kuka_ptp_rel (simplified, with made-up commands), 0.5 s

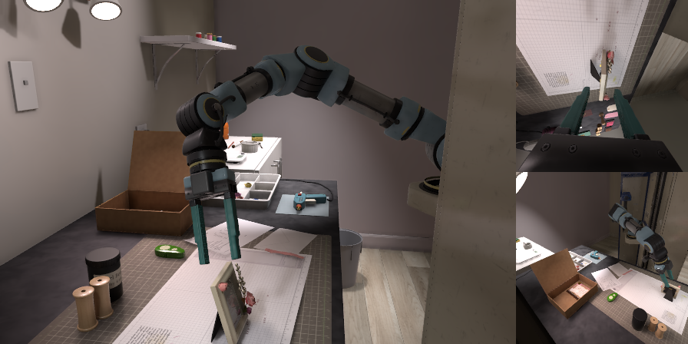R joints 33 61 65 80 151 -59 153, 792 0 893, 2 48 -88, -78 55 28, 46. Torso joints 578. Camera 949 588 1192, -35 -90 -25, -93 36 0

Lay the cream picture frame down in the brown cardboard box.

PTP_REL {A1 -2.08, A2 2.09, A3 -1.85, A4 0.62, A5 -1.38, A6 3.27, A7 0.82}
